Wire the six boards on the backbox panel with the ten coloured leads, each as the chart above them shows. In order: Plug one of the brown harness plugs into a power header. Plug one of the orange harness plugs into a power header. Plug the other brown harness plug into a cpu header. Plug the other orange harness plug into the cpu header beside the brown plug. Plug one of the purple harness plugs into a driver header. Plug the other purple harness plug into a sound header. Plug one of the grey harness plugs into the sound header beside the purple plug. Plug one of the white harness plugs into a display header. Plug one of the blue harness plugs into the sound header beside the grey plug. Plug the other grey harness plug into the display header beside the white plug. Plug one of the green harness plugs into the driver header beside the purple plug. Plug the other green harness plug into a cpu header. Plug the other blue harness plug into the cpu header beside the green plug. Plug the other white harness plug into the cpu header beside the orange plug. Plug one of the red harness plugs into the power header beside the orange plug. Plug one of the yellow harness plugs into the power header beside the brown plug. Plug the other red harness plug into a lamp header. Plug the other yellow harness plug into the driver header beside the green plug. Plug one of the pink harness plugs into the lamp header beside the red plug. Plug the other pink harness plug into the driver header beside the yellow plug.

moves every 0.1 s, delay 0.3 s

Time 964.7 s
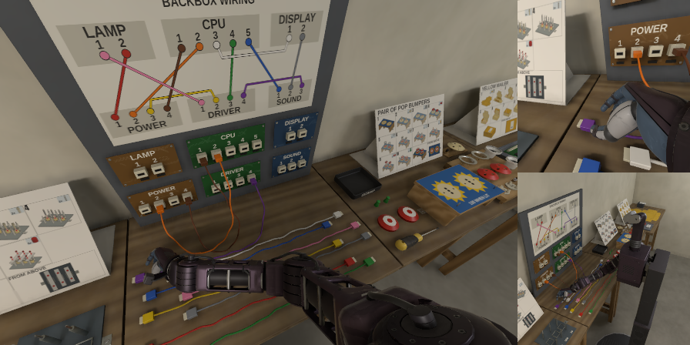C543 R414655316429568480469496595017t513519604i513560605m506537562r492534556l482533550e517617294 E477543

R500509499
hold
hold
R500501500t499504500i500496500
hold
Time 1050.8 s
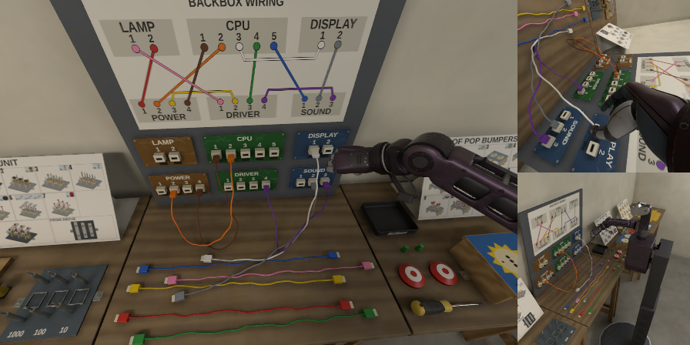C543 R552590348511575565401500516018t513518604i513560605m505536562r491534556l482532550e609559265 E496543

R540508491498510501500
R531506493499507500500
R519504496500504500500
R509502498500502500500
hold
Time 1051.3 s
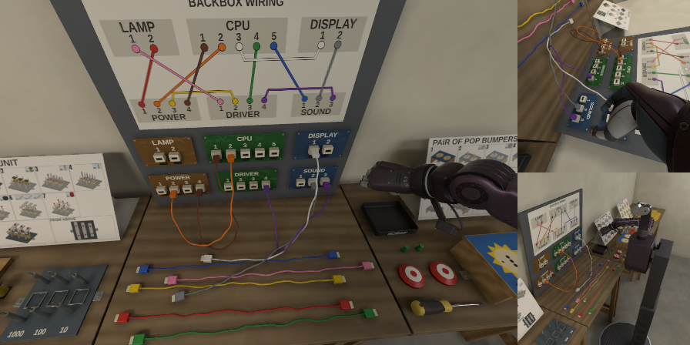C543 R571593341519577560406498533018t513518604i513560605m505536562r491534556l482532550e613550249 E496543

hold
hold
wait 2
R497500501
hold
R498500501
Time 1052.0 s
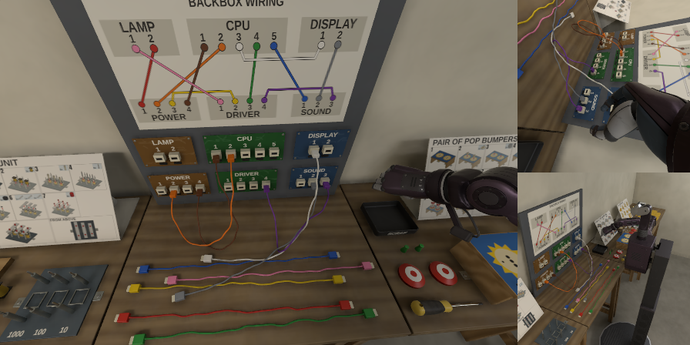C543 R575594340521577560407498535018t513518604i513560605m505536562r491534556l482532550e613549247 E496543

hold
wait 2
R497500500
R494499502500499499500
R490498504500497498500
R486497505500495498500
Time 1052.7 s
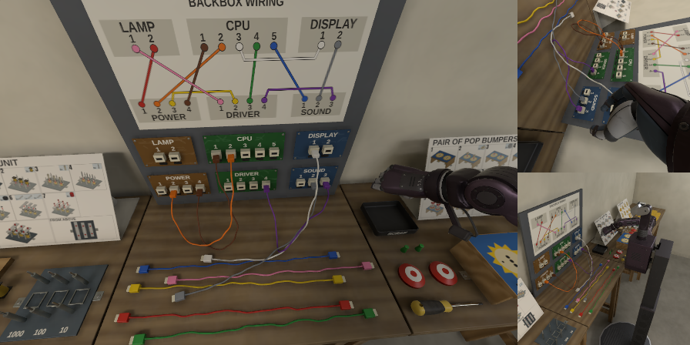C543 R574594341521577560406498535018t513518604i513560605m505536562r491534556l482532550e613549248 E496543

R483496506500494498500
R481496507500494498500
R479496507501493498500
R479495507501494499500
R482496505501495500500
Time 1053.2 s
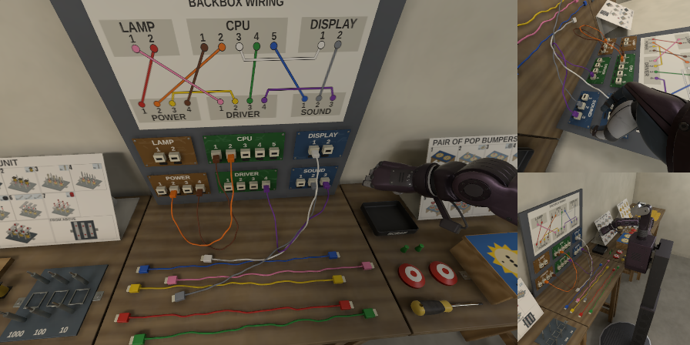C543 R567593343518577562404501527018t513518604i513560605m505536562r491534556l482532550e612553253 E496543

R486497504501496500500
R491497502501498501500
R498498500501501501500
R504500498501502502500
R510502496500504502500
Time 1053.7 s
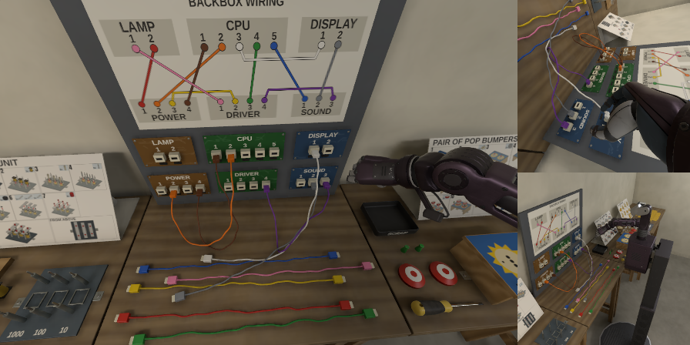C543 R559591346513575564402501519018t513518604i513560605m505536562r491534556l482532550e611557259 E496543

R516503495499506502500e503493487
R518504493499507501500
R520505492499507501500
R519504491499506501500
R517504492499505500500
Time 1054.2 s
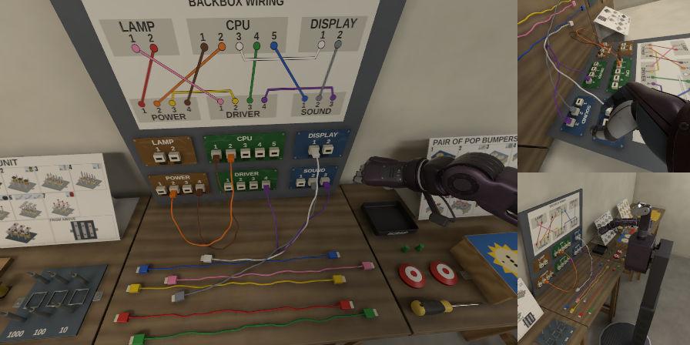C543 R567592344517576563404498529018t513518604i513560605m505536562r491534556l482532550e612553254 E496543

R512503494499504500500
R506502496499503500500
hold
R499500500
hold
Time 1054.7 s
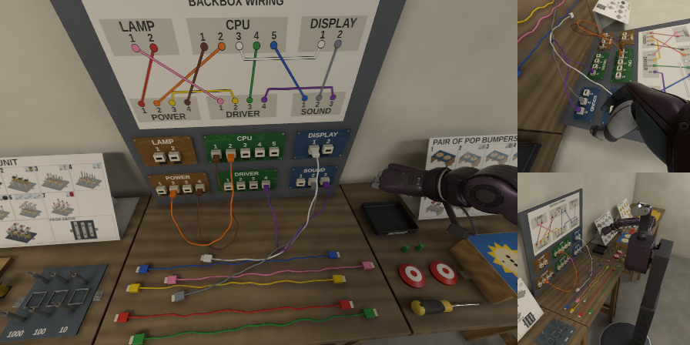C543 R574594341521577560407497536018t513518604i513560605m505536562r491534556l482532550e613549248 E496543

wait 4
R497503499499502500500
R496508498499506500500
R493515497499510501500
R490520496498514502500
R489523495498516503500
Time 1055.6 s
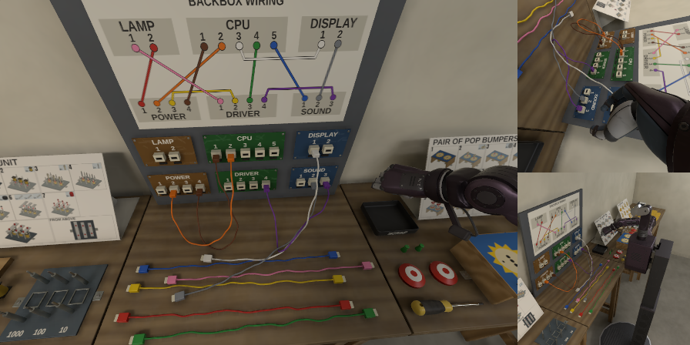C543 R574595340522578559408498538018t513518604i513560605m505536562r491534556l482532550e613549248 E496543

R489524495498517502500
R489524495498518502500
R489524495498518503500
R490524496498518503500
R490524496498518502500
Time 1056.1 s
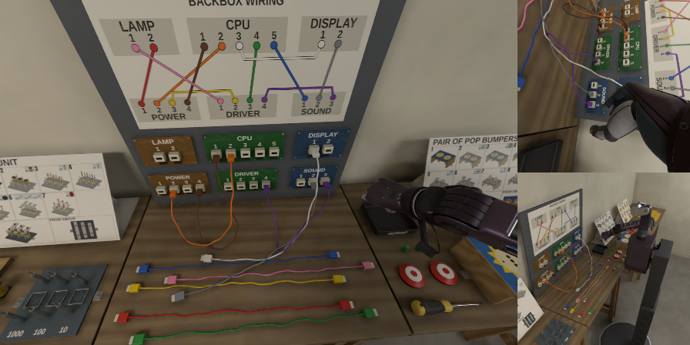C543 R570607338534581548421497561018t513518604i513560605m505536562r491534556l482532550e612554253 E496543

R490524495498518502500
R489525495498517503500
R489525495498517503500
R490525495498518502500
R491527496498518502500
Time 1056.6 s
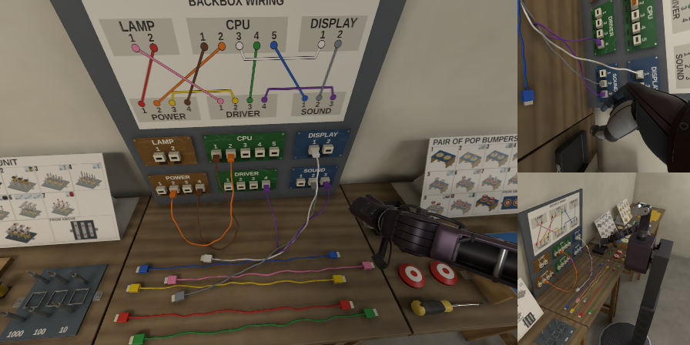C543 R566620335543584532446496584018t513518604i513560605m505536562r491534556l482532550e609566262 E496543

R491531497498517502500
R491535498498516502500
R492537499498514501500e484526512
R495530499499510501500
R497520500500507501500
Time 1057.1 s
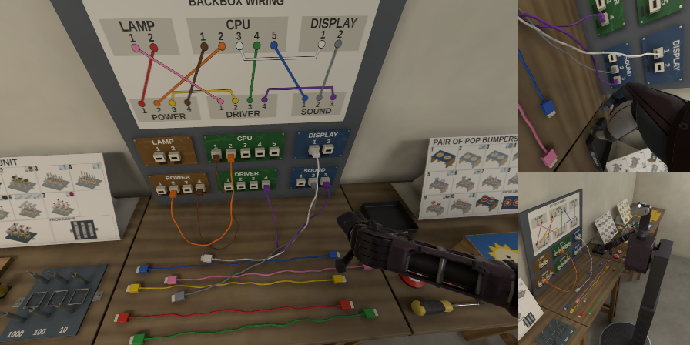C543 R561638332547588513478497598018t513518604i513560605m505536562r491534556l482532550e602581270 E496543

R498509500
hold
R499500499
hold
hold
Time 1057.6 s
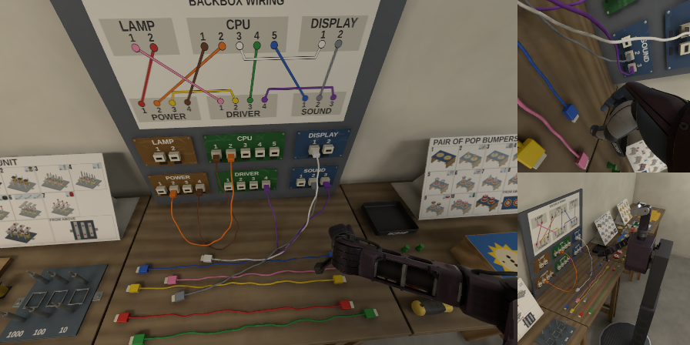C543 R559647332546588507489498599018t513518604i513560605m505536562r491534556l482532550e597588272 E496543

hold
hold
hold
R500499500
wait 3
Re499504497
Re498512490
Re496518485
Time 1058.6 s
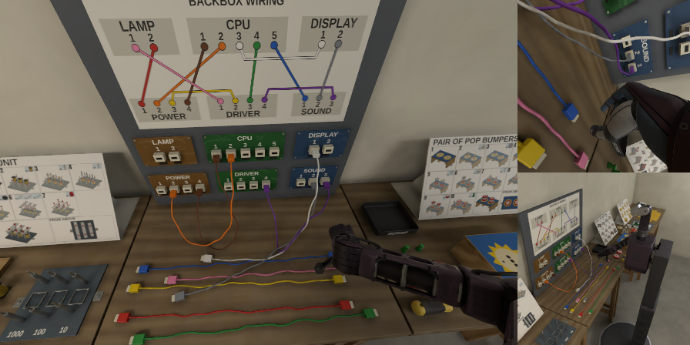C543 R560647332546588507489498599018t513518604i513560605m505536562r491534556l482532550e598588272 E496543

Re494521483
Re492522482
Re489524481
Re486525480
Re483526480
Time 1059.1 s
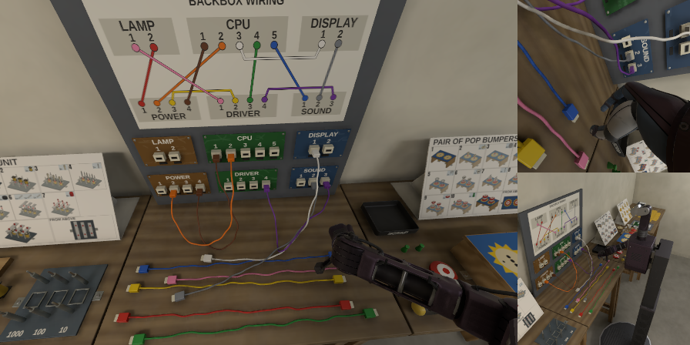C543 R560647332546588507489498599018t513518604i513560605m505536562r491534556l482532550e595597265 E496543

Re480527480
Re476528480
Re473527481
Re469526482
Re465525484
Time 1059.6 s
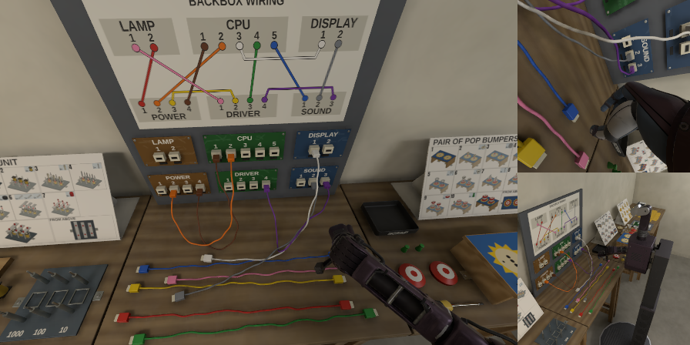C543 R560647332546589507489498599018t513518604i513560605m505536562r491534556l482532550e586611254 E496543

Re462523486
R497502500500500498500e466518489
R495506499501501494500
R493511499502501490500e482508495
R491516500503501487500e476510493
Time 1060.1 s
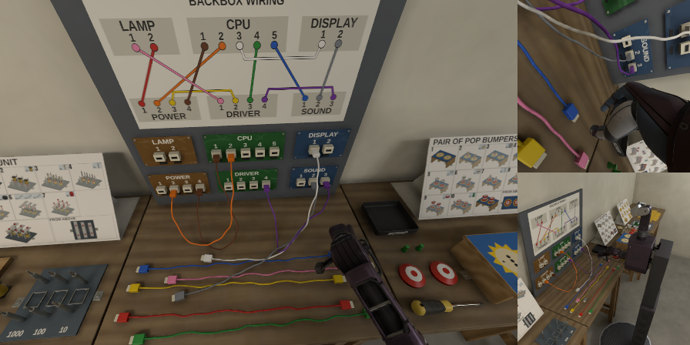C543 R560647332547588506489498599018t513518604i513560605m505536562r491534556l482532550e568623246 E496543

R489519500503501485500e469510491
R488518499503500485500e471508492
R490517499502500489500
R495516499501500494500
R499514500
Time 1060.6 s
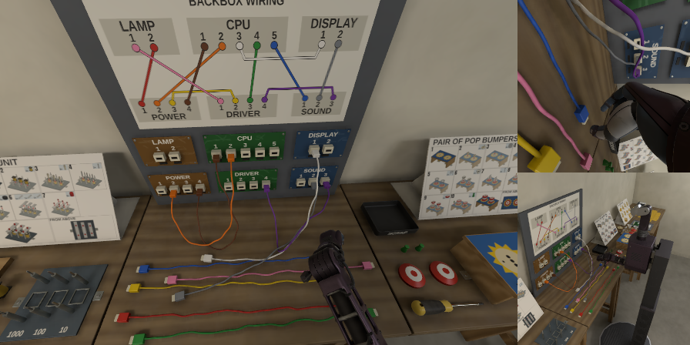C543 R556655332566575509491496599018t513518604i513560605m505536562r491534556l482532550e554628242 E496543

R499510500
R498506500
hold
hold
R500500500t501505500i500495500
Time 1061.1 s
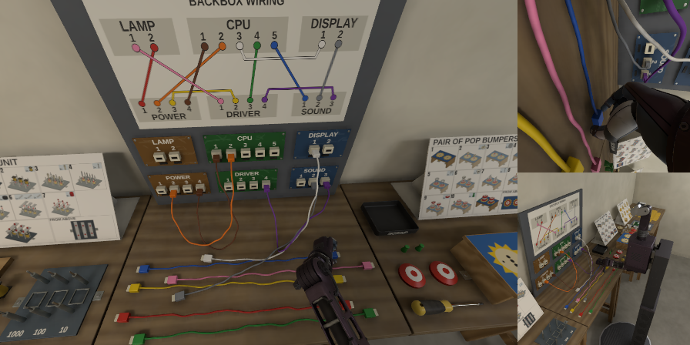C543 R555661332570571510490496599018t512518604i513560605m505536562r491534556l482532550e551629242 E496543

hold
Ri500495500
Rt501505500i500495500
Ri500495500
Rt501504500i501495500
Rt501503499i501496499
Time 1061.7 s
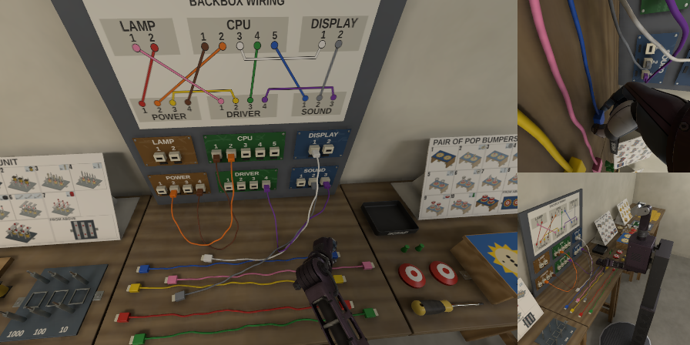C543 R555662332570571510490496599010t512523604i513555605m505536562r491534556l482532550e552629242 E496543

Rt502510497i502490496m500500498r500500498l500501499
Rt502513496i502487495m500500497l501500498
Rt501508498i500493498r500500497
Rm500500497l501500498
Rm500500497r500500498l500500498
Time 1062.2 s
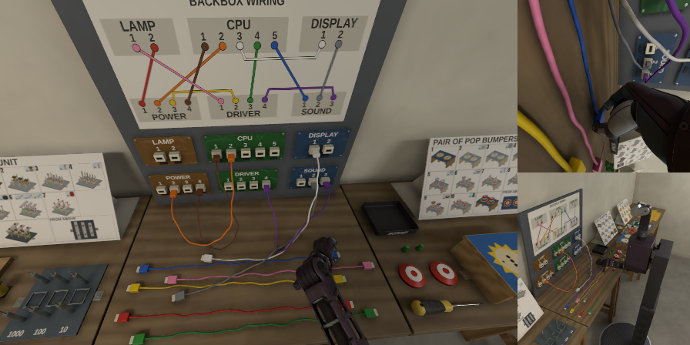C543 R555662332570571510490496599008t512524604i513552605m505536561r491534554l482533549e552629242 E496543

Ri501493498r500500498l500500498
hold
Rm500500497r500500498l500501498
Rt502509497i502491497r500500498
R499496500t502511497i502490497r500500498l500501498
R499491500501499500500t502512497i502489497m500501498r500501498
R498485500500497500500l500501499
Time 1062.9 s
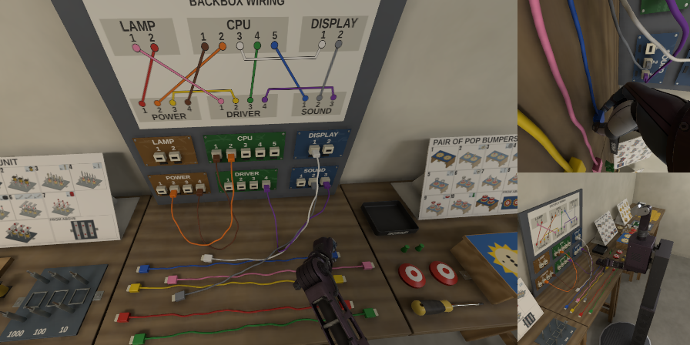C543 R555662331570571510490496599008t512524604i513552605m506537555r492533550l482534545e552629242 E496543

R497480499500494499500l500501499
R496476499500489499500
R495476498499485500500r500501499
R495476498499483501500
R495476498499482500500t501512497i501487496
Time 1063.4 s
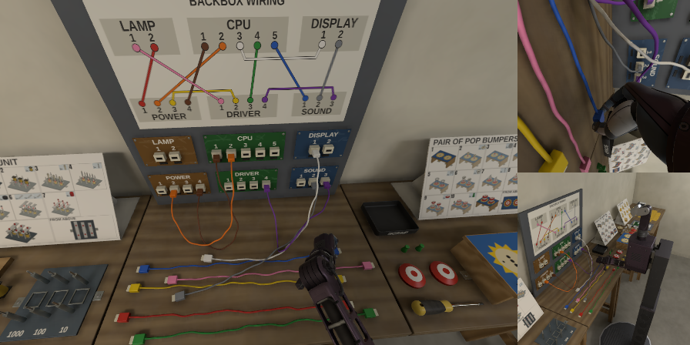C543 R554652331568571519478496597008t513525604i514553606m506538553r492534548l482535543e556628241 E496543

R494477499500481500500r500501499
R494478500500481500500t501511497i501488496
R494482504499482500500t501514496i502486495
R493487509499482500500t501512496i502489496
R493492515499482500500t501513496i502488496
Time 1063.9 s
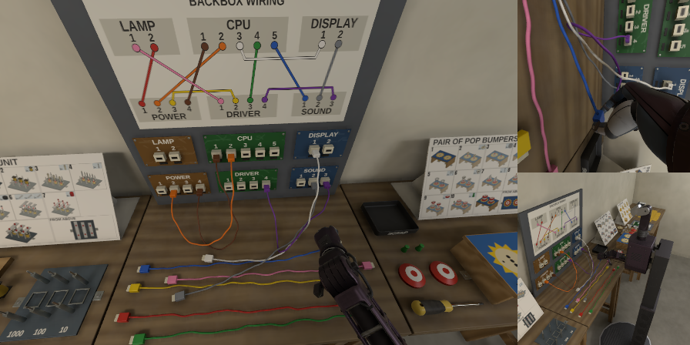C543 R551641331559571538449497586008t513525604i513552605m506538553r492536547l482535543e572621240 E496543

R493496519499481501500t502515495i503485495
R493498522499481501500t502517494i503483493
R492499522499482500500t502520493i503480492
R492498522499482500500t502522492i503478491
R493498522499481501500t503524490i505476489
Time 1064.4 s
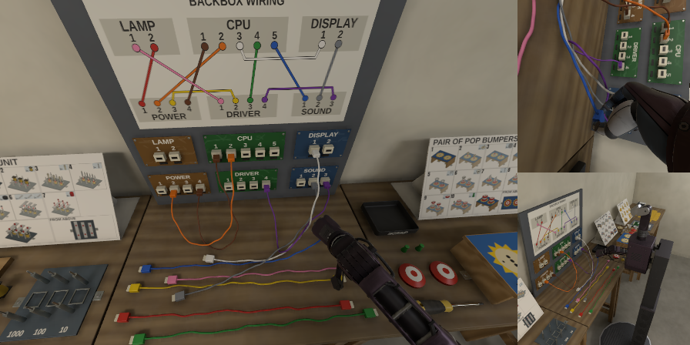C543 R547637340543572554423498564007t513525604i514552605m506538553r492536547l482535543e585612249 E496543

R493499522500481501500
R493499522500481501500t503525490i504475489
R493499522499482500500
R493498523499482500500
R493498523499481501500
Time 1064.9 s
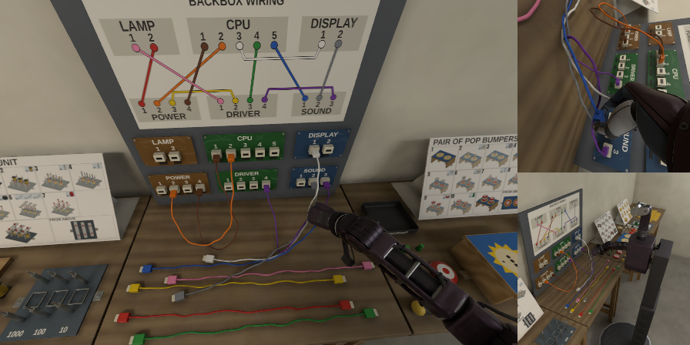C543 R543636352522573565406498534007t513526604i513552605m506538553r492536547l482535543e593600263 E496543

R494498523499482501500
R494498522499483500500
R492499522499484500500
R492500522500487501500
R494501521500492501500t502522492i504478491
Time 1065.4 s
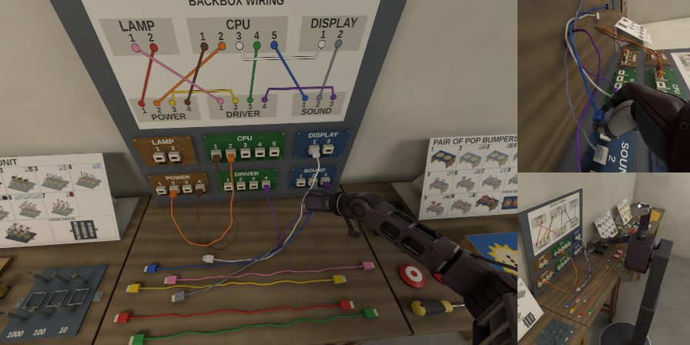C543 R539636365501574567400499502007t513525604i513552605m506537553r492536547l482535543e592591279 E496543

R496503520500496500500t502520493i504480492
R497503519t501512497i502487496m500501499
R497503513
R498502508
hold
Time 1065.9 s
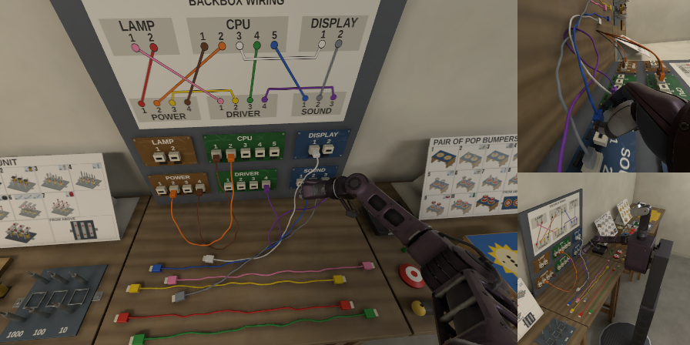C543 R537637377490574566401497489007t511525604i517552606m506538553r492536547l482535543e581593289 E496543

hold
hold
hold
hold
R500499502498501501500
R500498504497501503500
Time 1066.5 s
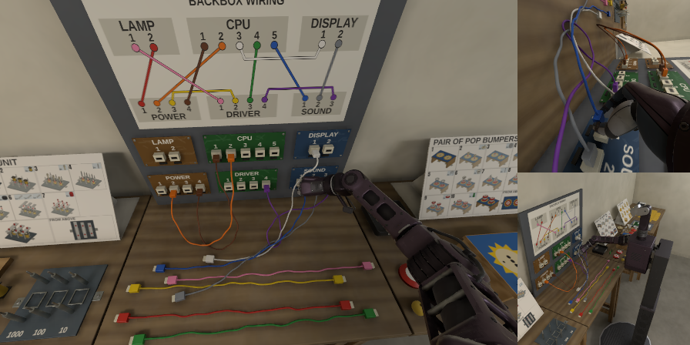C543 R537638379491574566401498489008t512525605i513552606m506538552r492536547l482535543e578593291 E496543

R499498504
R498498503
R498498503
R499499502
R499500502501500500500
R499500502502500499500
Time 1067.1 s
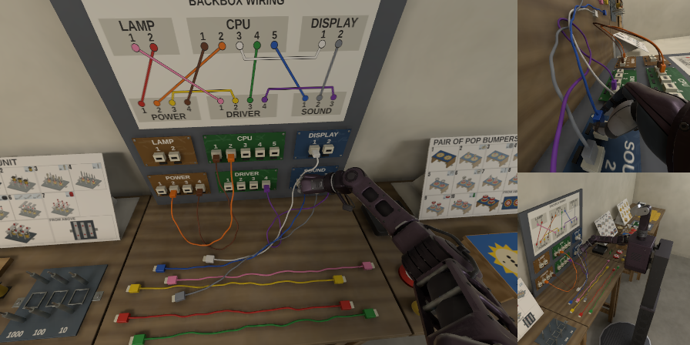C543 R537637381489576564401495490008t512525605i513552606m506538552r492536547l482535543e576593293 E496543

R499499502499500499500t501515496i502485495
R499498503496500499500t501517495i503483494
R498499503498500499500t502519493i504480492
R499500502502500499500t502522492i504478491
Rt502524491i503476489
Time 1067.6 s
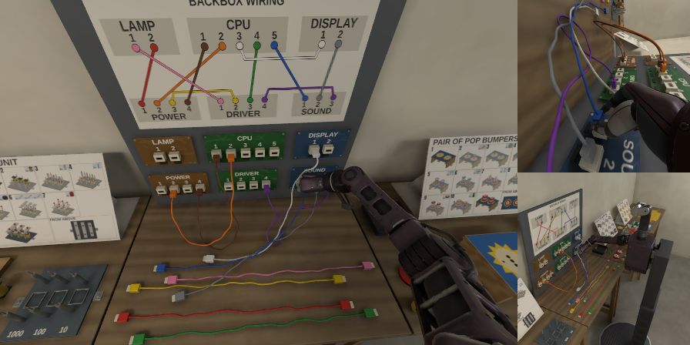C543 R537637382490576564401495489008t513525605i513552606m506538552r492536547l482535543e575592295 E496543

Rt501526489i500474487
hold
Ri505474488
Rt503530487i505470485m500499501
R499501502504500501500t504537480i507463477
